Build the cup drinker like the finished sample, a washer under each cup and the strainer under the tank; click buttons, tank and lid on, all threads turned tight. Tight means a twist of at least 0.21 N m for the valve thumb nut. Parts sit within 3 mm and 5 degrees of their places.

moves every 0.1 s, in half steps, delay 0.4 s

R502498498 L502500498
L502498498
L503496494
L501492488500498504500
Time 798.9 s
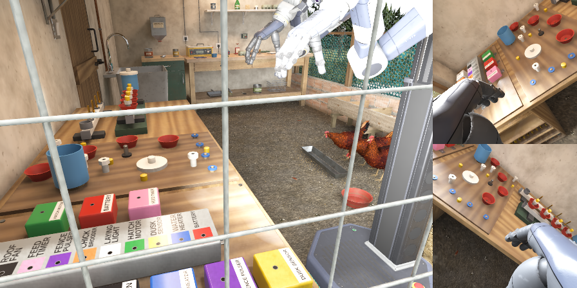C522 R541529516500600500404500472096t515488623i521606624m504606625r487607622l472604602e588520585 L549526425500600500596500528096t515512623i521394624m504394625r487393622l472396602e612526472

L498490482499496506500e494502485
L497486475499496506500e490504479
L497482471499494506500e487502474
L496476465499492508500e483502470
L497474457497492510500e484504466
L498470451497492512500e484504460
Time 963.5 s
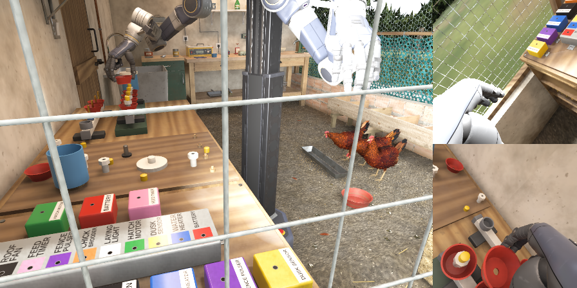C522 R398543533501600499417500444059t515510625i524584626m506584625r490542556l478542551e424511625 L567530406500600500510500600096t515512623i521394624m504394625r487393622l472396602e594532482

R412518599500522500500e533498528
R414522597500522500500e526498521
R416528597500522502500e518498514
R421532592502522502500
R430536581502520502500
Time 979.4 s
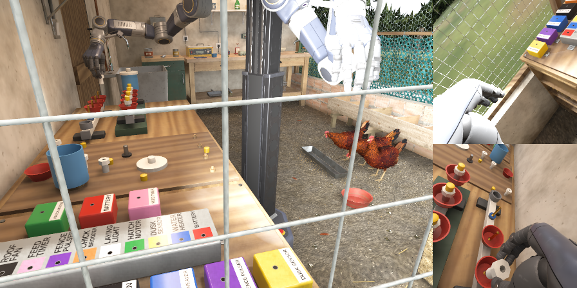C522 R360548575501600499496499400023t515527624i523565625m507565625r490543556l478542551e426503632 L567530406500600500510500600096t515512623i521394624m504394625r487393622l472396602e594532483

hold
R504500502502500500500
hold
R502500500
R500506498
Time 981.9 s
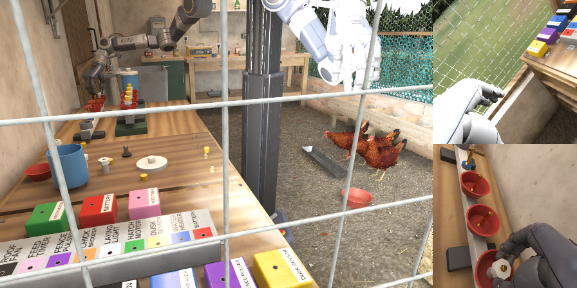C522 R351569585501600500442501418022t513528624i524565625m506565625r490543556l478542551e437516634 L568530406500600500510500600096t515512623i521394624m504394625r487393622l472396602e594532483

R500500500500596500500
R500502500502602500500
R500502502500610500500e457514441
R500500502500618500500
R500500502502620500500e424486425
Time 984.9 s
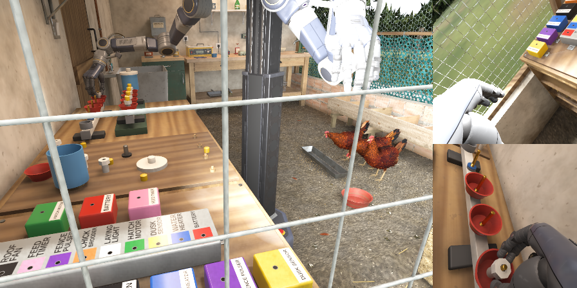C522 R351570585500600501481501402027t515525625i524568625m507568625r490540566l479539560e425513624 L567530406500600500510500600096t515512623i521394624m504394625r487393622l472396602e594532482

R504500502502564500500t500513496i499495498m500495498l501500497
R502498502500594500500t501512497r500500497
R502498500498600500500t502512497i499494498m500494498r500500497l501501498e583560530
R502498498500598500500l501501498e573570496
R500496500500596500500i499493499r500500497l500500498
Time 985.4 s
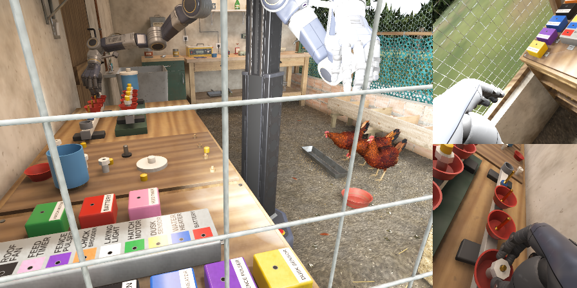C522 R351570585501600501492501400023t515527624i524566625m506566625r490540564l478539558e427514625 L567530406500600500510500600096t515512623i521394624m504394625r487393622l472396602e594532483

R500496500500596500500r500500497l500500498
R502498500500596500500
R502498500500598500500r499501498l500501498
R500498500500600500500
R500498500502606500500
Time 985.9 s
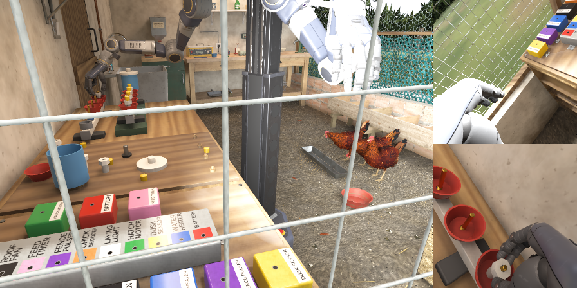C522 R351570585501600500416501446022t515528624i524565625m507565625r491540560l479540554e444529626 L567530406500600500510500600096t515512623i521394624m504394625r487393622l472396602e594532482

R502498500502614498500t503513497i499495498r500501499l500501499e447500439
R500498502502620498500
R500498502502620498500e417470430
R502496502502620498500t504514497r500501499
R500496502502620498500
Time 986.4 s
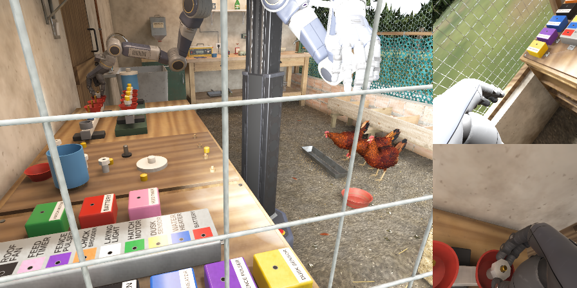C522 R351570585500600499412501548022t514527624i524565625m507565625r490541557l479541552e441536613 L567530406500600500510500600096t515512623i521394624m504394625r487393622l472396602e594532482

R502496500502588498500
R502496498500540498500
hold
hold
Rt504512497r500501500
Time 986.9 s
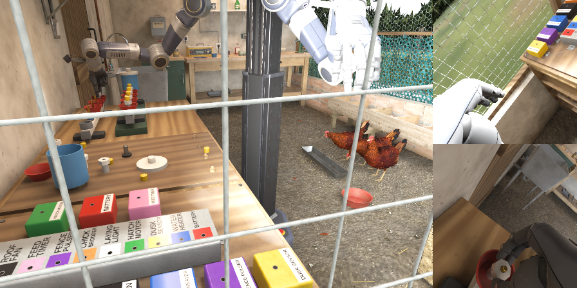C522 R351570585500600500496500600022t515527624i523565625m506565625r490542556l478542551e422527594 L567530405500600500510500600096t515512623i521394624m504394625r487393622l472396602e594532483

R502496500500502498500t501506499i500498500m500498499
R502496500500494498500t499500500i500501500m500501500r500499500
R500498502500452500500t500498500i500501500m500502500r500499500e524518539
R502498502500406500500t500497500i500502500m500503500
R506500503500386498500t500497500i500504500m500503500
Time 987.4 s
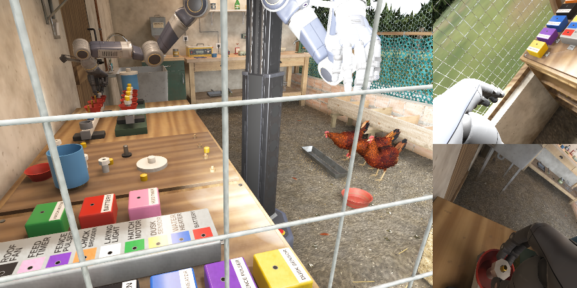C522 R351570585500600500501500600023t515527625i524565625m506565625r490543556l478542551e421526592 L567530406500600500510500600096t515512623i521394624m504394625r487393622l472396602e594532483

R506500503500382500500t499495499i500505500m500505500r500499502l500499501e578534573
R504500500500380500500t500496499i500504500r500499504l501497503
R502500498500382500500t500498500l500498505e565510562
R500500498498388500500r500499506
R500500500498394500500i500501500l500500502
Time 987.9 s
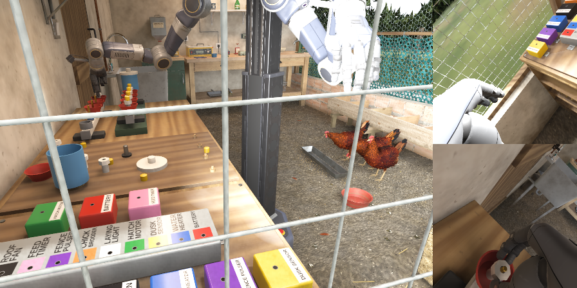C522 R351569585500600500437500578031t515523625i524569625m506569625r490542556l478541551e436534608 L567530406500600500510500600096t515512623i521394624m504394625r487393622l472396602e594532483

R502500502498400500500r500500504l501500502
R502500504498404500500r500500502e489460547
R500500504498406500500r500500502l500500502
R500498504498406500500l500500502
R500498502498404500500t500503500i500499500m500499500
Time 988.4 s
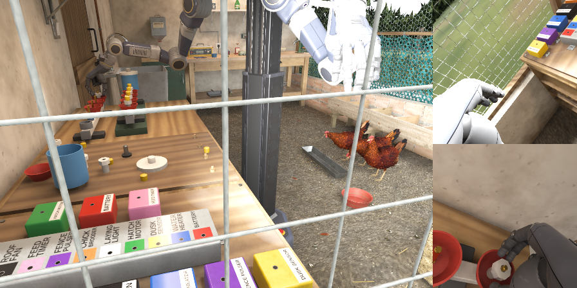C522 R351570585501600501401501483037t515520625i524572625m506572625r491540564l478539556e446533623 L567530406500600500510500600096t515512623i521394624m504394625r487393622l472396602e594532483

R500498500498400500500t500506500i500491500m500496500
R500498500498396500500
R500496500498412502500t500505500i500496500m500496500
R502496500498442502500t500505500i500501500m500496500
Rt500500499m500496501
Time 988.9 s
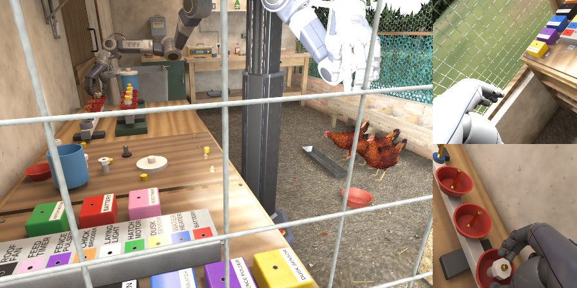C522 R351570585501600501461501408032t515523625i524570625m506571625r490540566l479539559e433520626 L567530406500600500510500600096t515512623i521394624m504394625r487393622l472396602e594532482

R502498502502504500500t500503499i500498500m499500500
R502500502502540500500t500508498i499495499m500499499r500500498l500500499e537522530
R504502502502580500500t500511498i499494499m500497498r500500497l501500497
R504500500500602500500t501507499i499496499m500498499e591568533
R502498500498604500500t502507499m500497499r500500497l501501497
